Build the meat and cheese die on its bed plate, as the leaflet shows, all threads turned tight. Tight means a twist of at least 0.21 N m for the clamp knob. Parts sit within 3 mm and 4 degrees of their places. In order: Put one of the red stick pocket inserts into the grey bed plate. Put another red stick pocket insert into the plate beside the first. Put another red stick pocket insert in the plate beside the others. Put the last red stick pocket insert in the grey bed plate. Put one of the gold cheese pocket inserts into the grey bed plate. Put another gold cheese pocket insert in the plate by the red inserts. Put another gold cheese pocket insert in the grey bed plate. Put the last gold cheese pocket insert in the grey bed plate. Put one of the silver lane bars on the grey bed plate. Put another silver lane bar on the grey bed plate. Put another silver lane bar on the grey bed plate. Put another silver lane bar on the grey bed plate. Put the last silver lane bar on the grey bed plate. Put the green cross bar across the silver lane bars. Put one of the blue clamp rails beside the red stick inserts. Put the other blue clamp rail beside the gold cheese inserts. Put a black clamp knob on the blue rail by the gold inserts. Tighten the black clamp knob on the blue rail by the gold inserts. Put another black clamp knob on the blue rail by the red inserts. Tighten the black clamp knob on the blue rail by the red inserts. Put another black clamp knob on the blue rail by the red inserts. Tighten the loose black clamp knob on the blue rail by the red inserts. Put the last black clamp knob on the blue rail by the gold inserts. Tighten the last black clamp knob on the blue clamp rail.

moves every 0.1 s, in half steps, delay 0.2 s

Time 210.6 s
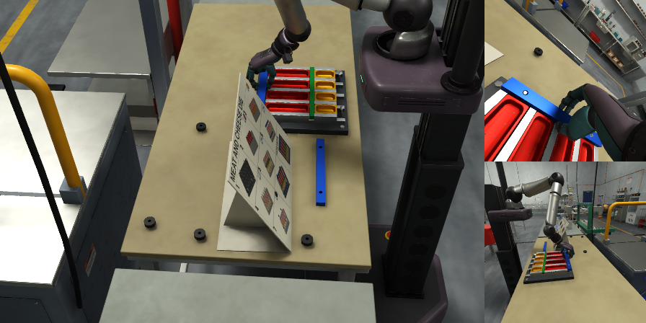C544 R507785633500600502401500511023t515525624i524563625m506563626r490543556l478542550e514658592

Rt500501500r500496504l501498505
Rr500499505l500499504
R503492500502498501500i499501500r500499503l501498504
R504470498500496500500r500501505l500499504
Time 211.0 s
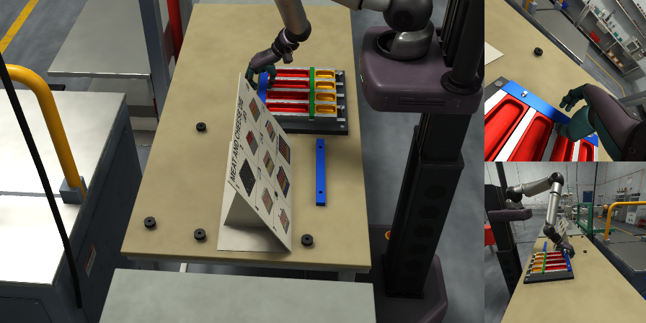C544 R507785633500600502401500511030t515523624i524568625m506569626r490541558l478540553e514658592

R507454492500490500500t500498500i500503500m500502500l501499504
R512450484500478500500
R520462475500466500500i500502500r500500502l501500502
R524478470500456500500l500500501
